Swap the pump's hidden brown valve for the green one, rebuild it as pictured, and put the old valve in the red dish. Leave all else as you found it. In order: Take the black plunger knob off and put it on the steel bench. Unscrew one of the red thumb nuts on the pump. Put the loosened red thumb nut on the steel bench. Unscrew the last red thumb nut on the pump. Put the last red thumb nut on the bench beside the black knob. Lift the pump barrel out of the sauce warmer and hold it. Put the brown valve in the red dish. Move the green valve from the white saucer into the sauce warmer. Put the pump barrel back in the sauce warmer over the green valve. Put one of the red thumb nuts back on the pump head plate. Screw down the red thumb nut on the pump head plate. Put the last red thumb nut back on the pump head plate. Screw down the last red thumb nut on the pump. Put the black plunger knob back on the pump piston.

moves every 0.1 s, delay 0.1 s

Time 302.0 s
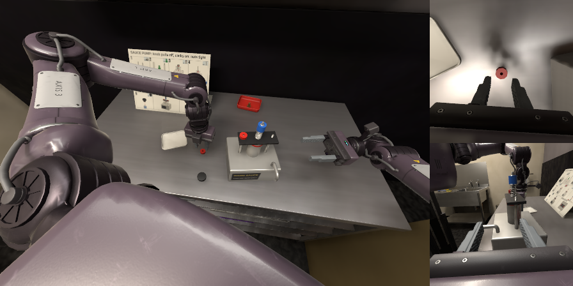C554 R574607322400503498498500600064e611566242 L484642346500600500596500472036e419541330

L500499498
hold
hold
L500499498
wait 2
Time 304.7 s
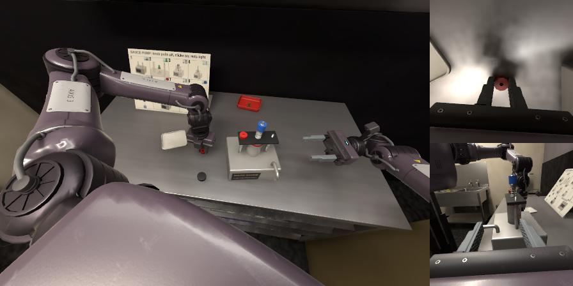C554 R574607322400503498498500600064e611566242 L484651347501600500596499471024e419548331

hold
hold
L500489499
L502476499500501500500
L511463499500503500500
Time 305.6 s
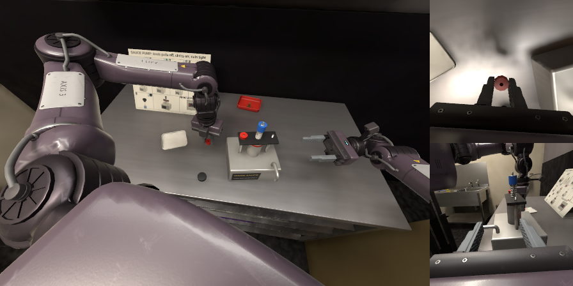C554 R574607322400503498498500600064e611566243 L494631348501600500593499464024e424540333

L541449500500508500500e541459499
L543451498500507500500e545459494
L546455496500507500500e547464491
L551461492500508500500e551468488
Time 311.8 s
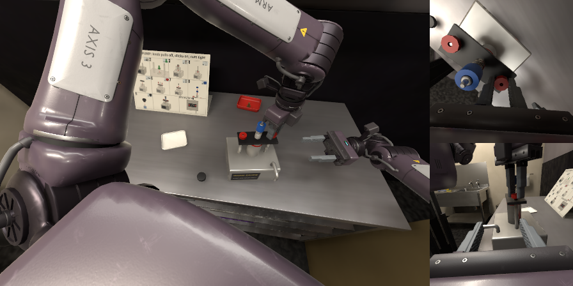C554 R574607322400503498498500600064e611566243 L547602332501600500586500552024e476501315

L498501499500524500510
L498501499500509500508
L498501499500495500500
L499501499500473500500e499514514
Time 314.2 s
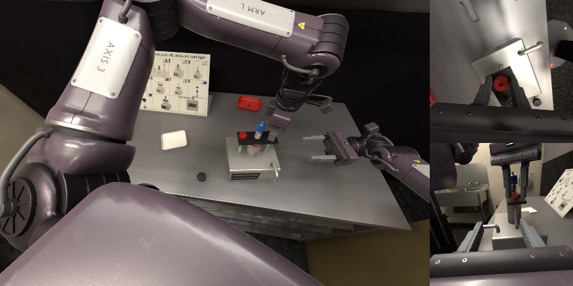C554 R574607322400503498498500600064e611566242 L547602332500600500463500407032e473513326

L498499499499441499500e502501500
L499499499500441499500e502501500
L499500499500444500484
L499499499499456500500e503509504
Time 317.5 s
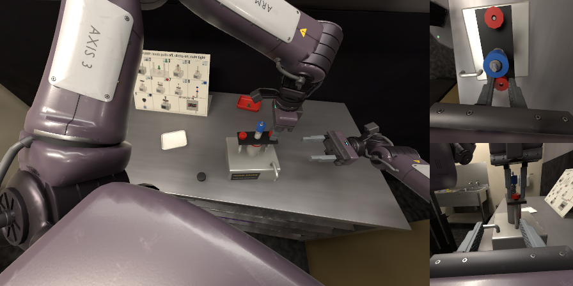C554 R574607322400503498498500600064e611566242 L546602332501600500526500597024e475501315

L498500499500558500500e504503501
L498500499500556500500e502507505
L498500499500550500510e503506505
L498500499500529500508
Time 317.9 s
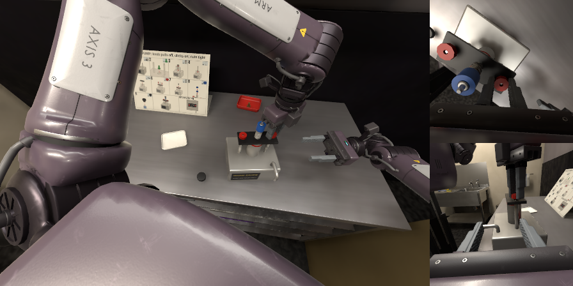C554 R574607322400503498498500600064e611566242 L546602332501600500591499541024e475502316

L498500499500503500500
L499500499500474500500
L500499500500452500500
L499499500500443500500
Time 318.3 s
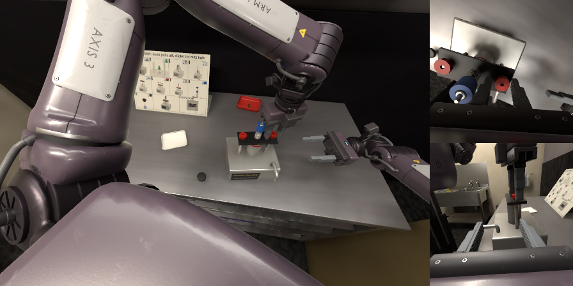C554 R574607322400503498498500600064e611566243 L546603332500600500594500534033e475503318

L498499500500442500500
L498499499500442500500
L498499499500442499500
L499499499500442499500
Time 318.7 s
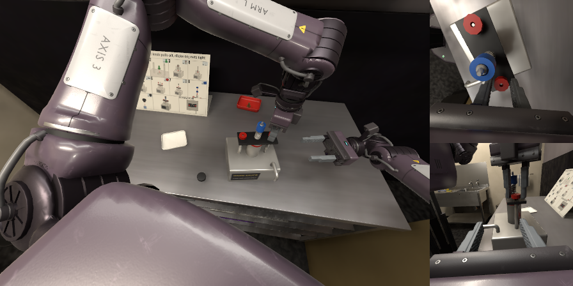C554 R574608322400503498498500600064e611566242 L546602332500600500533500594032e474510323

L499500499500442500500e503511505
L499500499499442500500e504504501
L499499499500442500500e503500499
L498499499500442500500e503502500
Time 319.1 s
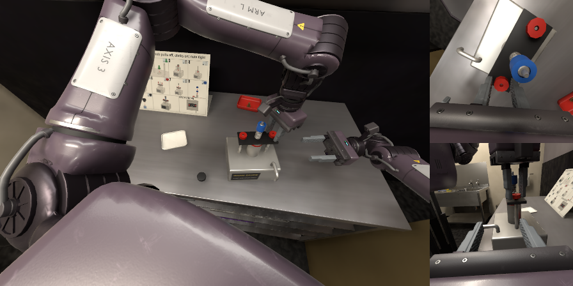C554 R574607322400503498498500600064e611566242 L547602332500600500447500585032e473513326

L498500499500442500500e503501499
L498500500500441500500e503502500
L499499499500442500500e503501500
L499499499500442500500e503501500
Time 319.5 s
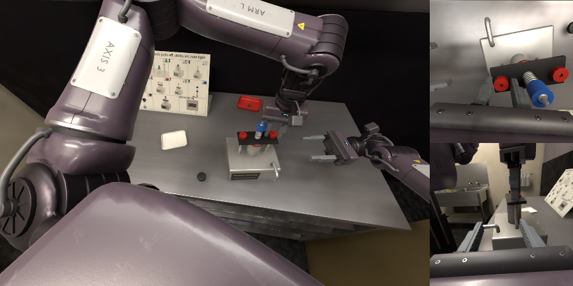C554 R574607322400503498498500600064e611566242 L546602332500600500401500512032e473513326

L499499499500442500500e502502500
L498500499500442499500e502501500
L498500500500442499500e502502501
L498499500499441500500e503500499
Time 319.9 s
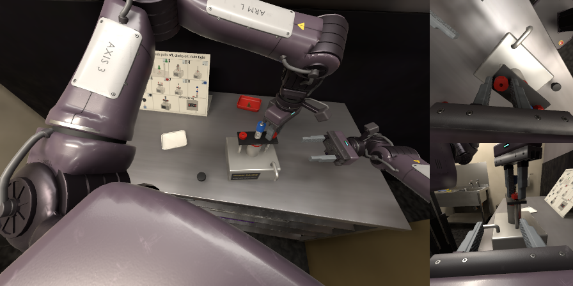C554 R574607322400503498498500600064e611566242 L546602332500600500429501430032e473513326

L499499499499441500500e504501499
L499499499500442500500e503502500
L498500499500442500500e503501500
L498500499500442500500e503503501
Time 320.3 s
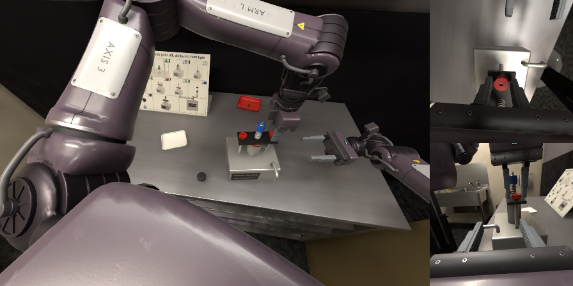C554 R574607322400503498498500600064e611566242 L546602332500600500511500401032e473513326

L499499499500444500484
L499499499500455499500e502510505
L499500500500469499500
L498500500499484500500
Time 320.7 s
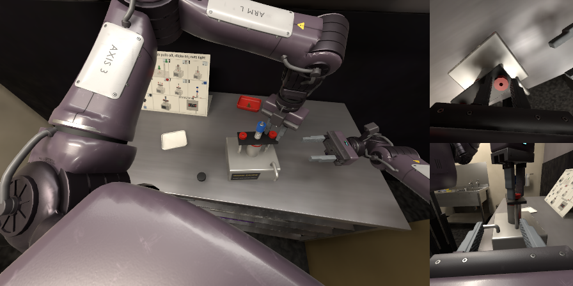C554 R574607322400503498498500600064e611566242 L547602332500600501579500439032e473516327

L498499499500495500500
hold
L498499499500500500500
hold
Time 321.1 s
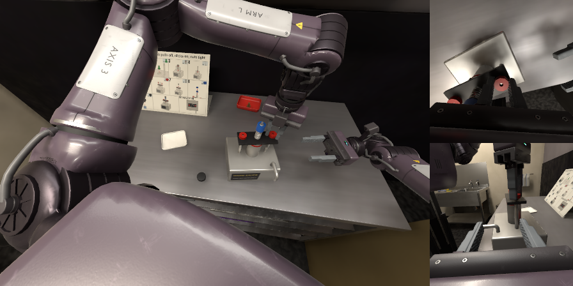C554 R574607322400503498498500600064e611566242 L546602332500600500587500452024e473517328

hold
L498499499500514500500
L498499499500529500500e504493495
L498499499500543500500
L498499499500553500500
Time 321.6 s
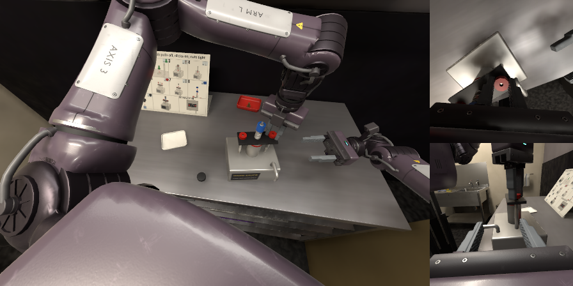C554 R574607322400503498498500600064e611566242 L546602332500600500575500434024e473515327

L498499499500557500500e505488490
L499499499500558500500
L499499499501558500500
L499499499501558500500e505487489
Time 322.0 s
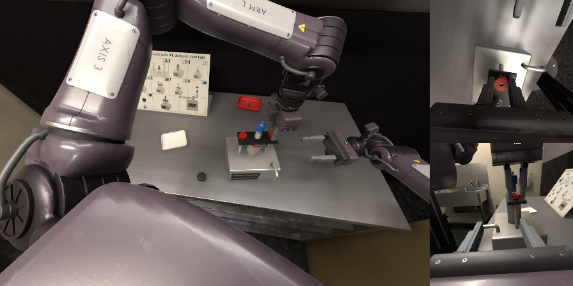C554 R574607322400503498497500600064e611566242 L546602332500600500500500400024e474510323

L498499499500558500500
L498499499500559500500
L498499499501559500500e507488486
L498499499501558500500e506492490
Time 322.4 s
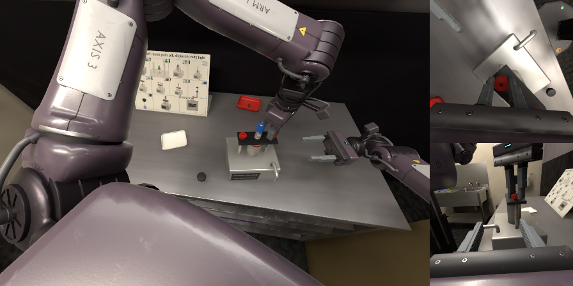C554 R574607322400503498498500600064e611566242 L546602332500600500422500438024e475504319

L498499499501558500500e503500498
L498499499500558500500e503501500
L498499499500558500500e503500499
L498499499500558500500e503502500
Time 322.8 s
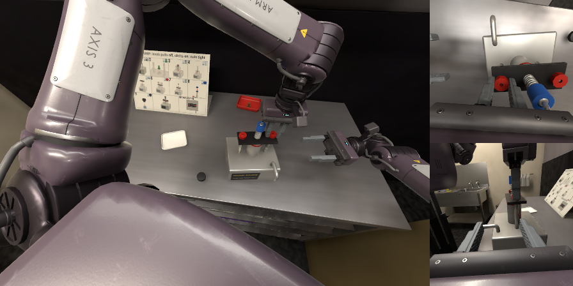C554 R574607322400503498498500600064e611566242 L546602332500600500403500522024e475502316

L498499499500558500500e502504502
L498499499500558500500e503502501
L498499499500558500500e503501500
L498499499500558500490e503502501
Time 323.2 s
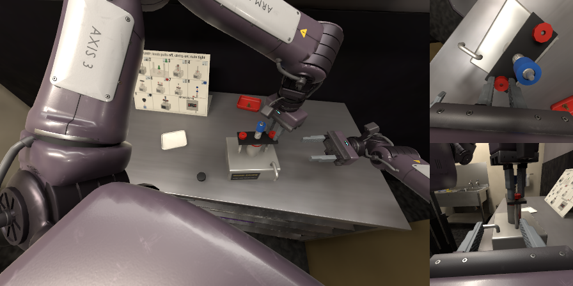C554 R574607322400503498498500600064e611566242 L546602332500600500457500590023e475502316

L498499499500559500500e503503501
L498499499500559500500e504501499
L498499499500558500500e504501499
L498499499500558500500e504502500
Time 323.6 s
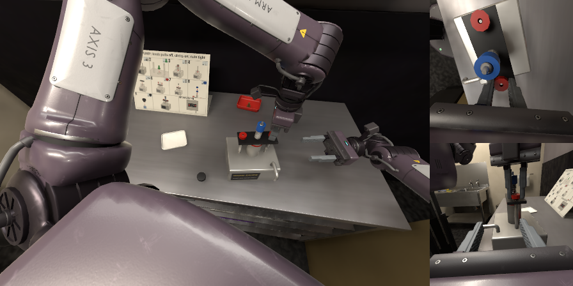C554 R574607322400503498498500600064e611566242 L546602332500600500544500590023e475501315

L498499499500558500500e504502501
L498499499500554500510
L498499499500532500509e504500497
L498499499501504500500
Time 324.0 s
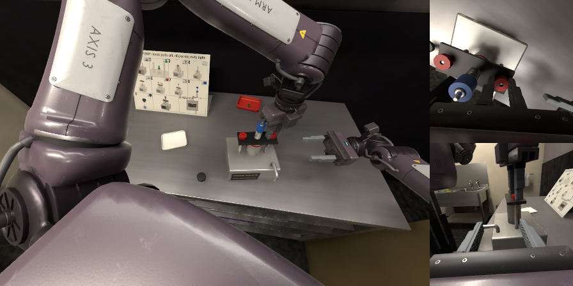C554 R574607322400503498498500600064e611566242 L546603332500600500597500525023e476501315

L498499499500474500500
L498499500500451500500
L499500500500443500500
L499500500500442500500
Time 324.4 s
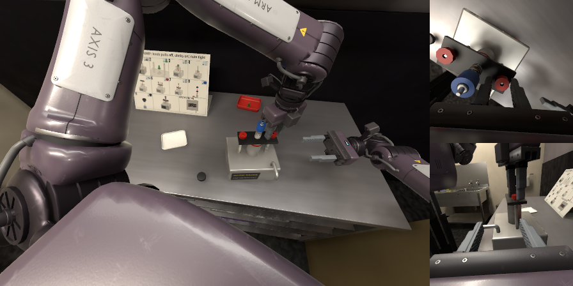C554 R574607322400503498498500600064e611566243 L546602332500600500585500553032e475503318

L499499500500442500500
L499499499500442500500
L498500499500442499500
L498500499500442500500e501512508
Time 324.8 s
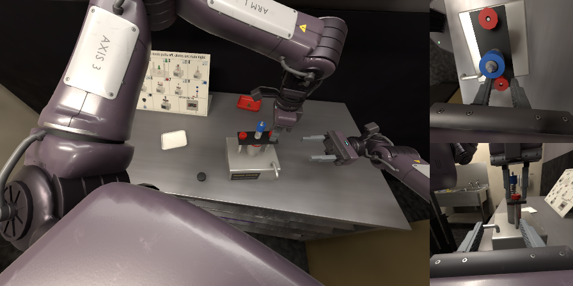C554 R574607322400503498498500600064e611566242 L547602332500600500512500599032e474510323

L498499499500442500500
L499499499500442500500e503505502
L499500499500442500500e503500499
L499499499500442500500e503501500
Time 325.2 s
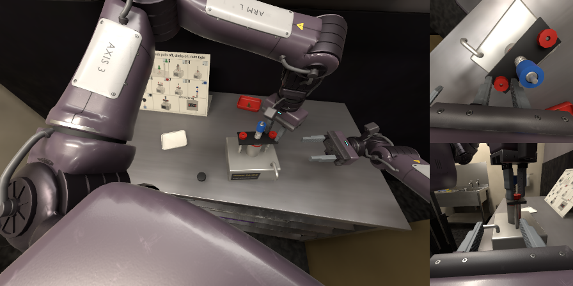C554 R574607322400503498498500600064e611566242 L546602332500600500430500571032e473513326

L498500499500442500500e503501500
L498500499500442500500e503502500
L499499499500442500500e503501499
L499499500500441500500e503502500
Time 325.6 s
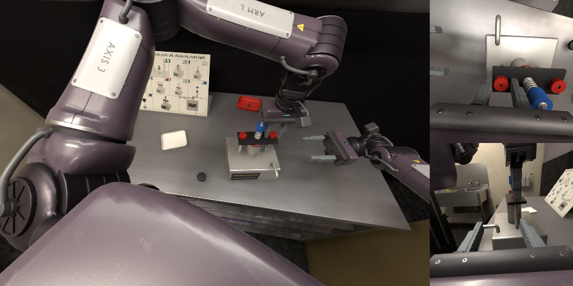C554 R574607322400503498498500600064e611566243 L546602332500600500401500490032e473514326

L499499499500441500500e502501500
L498500499500442499500e502500499
L498499499500442499500e502502500
L498499499499442500500e503501500
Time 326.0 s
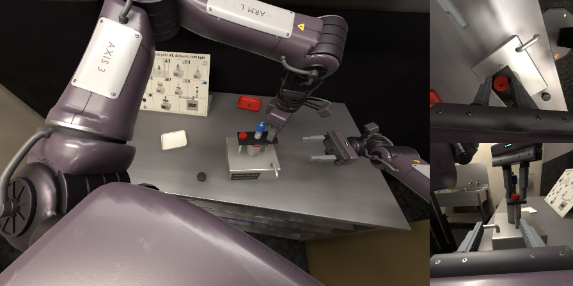C554 R574607322400503498498500600064e611566242 L546602332500600501447501416032e473513326

L499500500499442500500e504502501
L499500500500442500500e503501500
L498500499500442500500
L499499499500444500484e502510505
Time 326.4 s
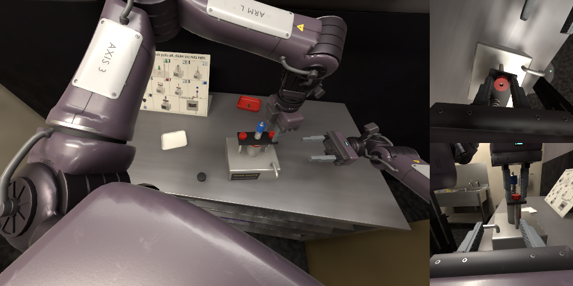C554 R574608322400503498498500600064e611566243 L546603332500600500533500405032e473514326

L499499499500455499500e502506502
L499499499500469499500e502499498
L498499499500484500500
L498499499500495500500
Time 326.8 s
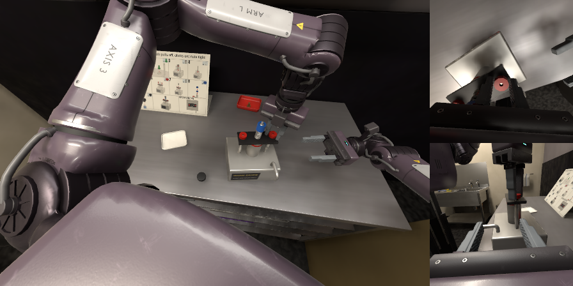C554 R574607322400503498498500600064e611566242 L547602332500600501585500447024e473515327

hold
hold
L498499499500500500490
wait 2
L498499499500513500500
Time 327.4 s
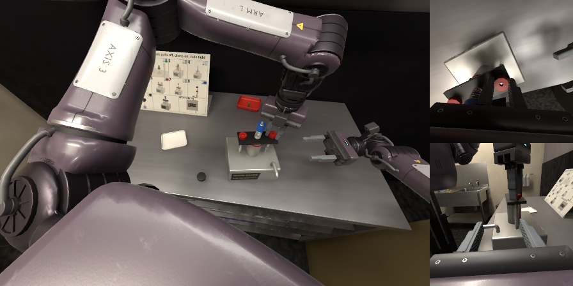C554 R574607322400503498498500600064e611566242 L546602332500600501587500451023e473515327

L498499499500529500500e504493495
L498499499500543500500
L499499499500553500500
L499499499500557500500e506488489
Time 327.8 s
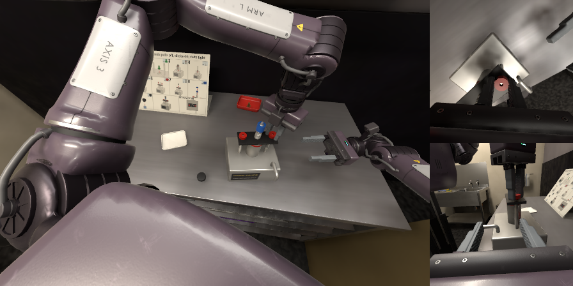C554 R574607322400503498498500600064e611566242 L546603332501600500561500421023e473512325

L499499499501558500500
L499499499501559500500
L499499499501559500500e507487488
L499499499501558500500
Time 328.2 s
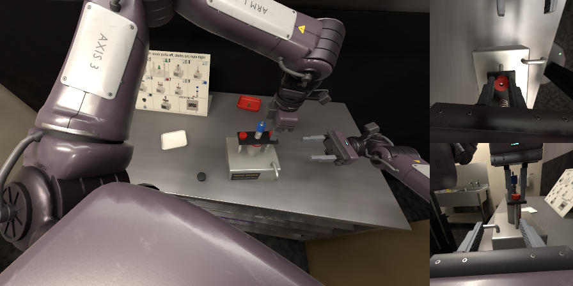C554 R574607322400503498498500600064e611566242 L547602332501600500477500403023e474507321

L498499499501558500500
L498499499501558500500e505494492
L498499499501558500500e504499497
L498499499501558500500e502503501
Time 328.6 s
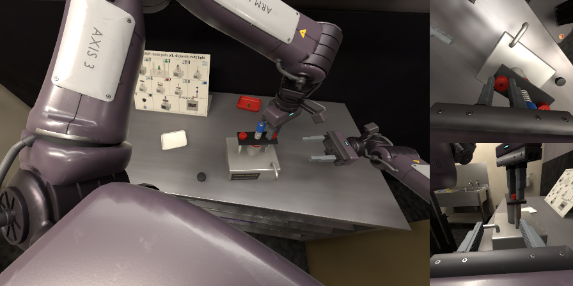C554 R574608322400503498498500600064e611566242 L546603332500600500410500457023e475502316

L498499499501558499500e502502501
L498499499500558499500e503500499
L498499499500558500500e503502500
L498499499500559500500e502504503
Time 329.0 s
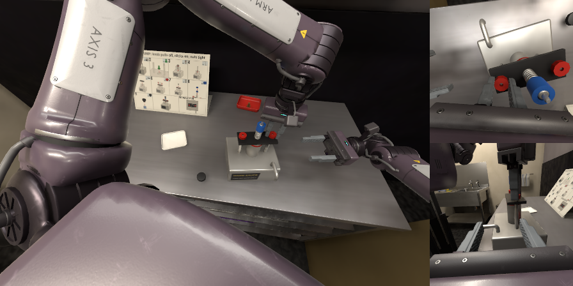C554 R574607322400503498498500600064e611566242 L546603332500600500410500543023e476501315

L498499499500559500500e502502501
L498499499500558500500e503501500
L498499499500558500500e503502501
L498499499500558500500e503502501
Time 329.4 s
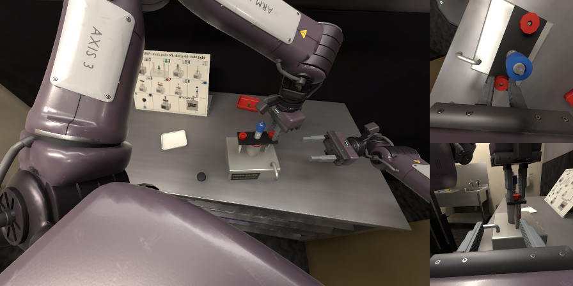C554 R574607322400503498498500600064e611566242 L546603332500600500478500598023e476502316

L498499499500558500500e503501499
L498499499500558500500e503501499
L498499499500558500500e503502501
L498499499501558500500e503502501
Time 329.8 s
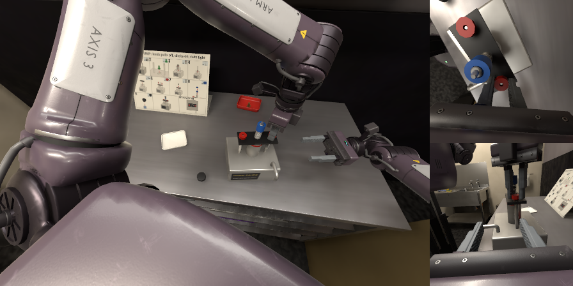C554 R574607322400503498498500600064e611566242 L546603332500600500562500578023e476501315

L498499499501554500510
L498499499500532500509
L498499499500504500500
L498499499500474500500
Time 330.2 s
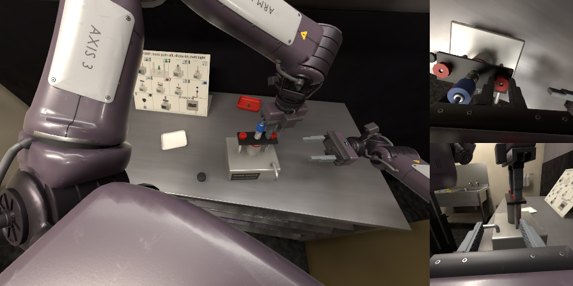C554 R574607322400503498498500600064e611566242 L546603332500600500598500517023e476500314

L499499500500452499500
L499500501500443499500
L498500500500442500500
L498500500500442500500
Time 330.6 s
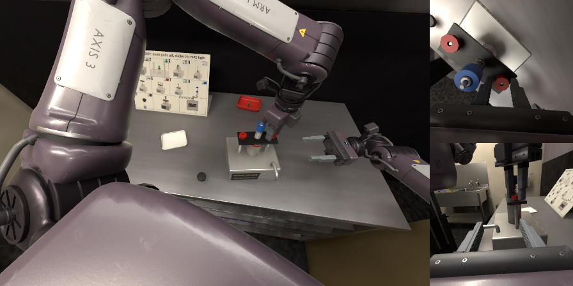C554 R574607322400503498498500600064e611566243 L547603332501600500571499570032e475505319

L499499499500442500500
L499499499500442500500
L499500499500442500500
L498500500500442500500e501513507
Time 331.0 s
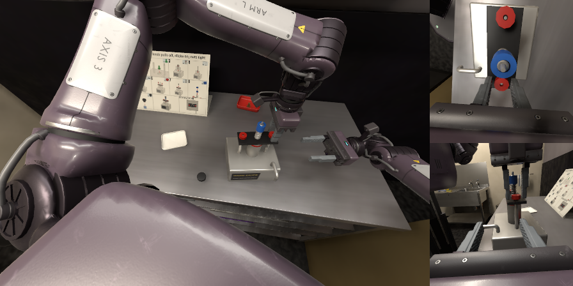C554 R574607322400503498498500600064e611566243 L547603332500600500489500599032e474511324

L498499500500442500500e502505502
L498499499500442500500e503501500
L499499498500442500500e503501500
L499500498500441500500e503500499
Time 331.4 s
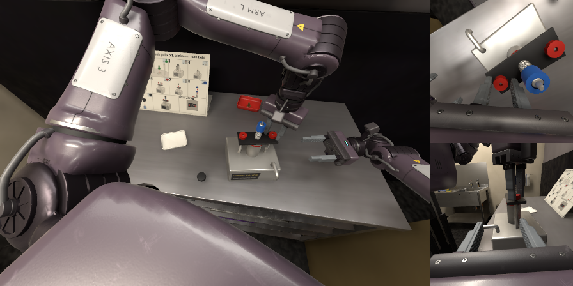C554 R574607322400503498498500600064e611566242 L546603332500600500416500554032e473514326

L499500500500441499500e502502500
L498499500500442500500e502501500
L498499499499442500500e503502500
L499499499500442500500e503501500
